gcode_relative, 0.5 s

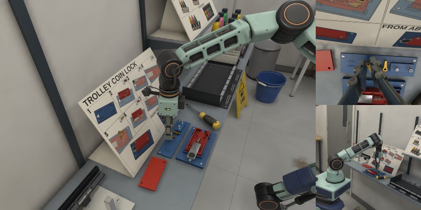R 630 -93 46, 1 0 -100, -2 -100 0, 11. Camera 585 472 615, 11 -78 -61, -99 -12 -3

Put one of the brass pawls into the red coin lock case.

G91 G1 X-37.4 Y-6.7 Z21.1 A-0.2 B0.1 C19.2 S0.0
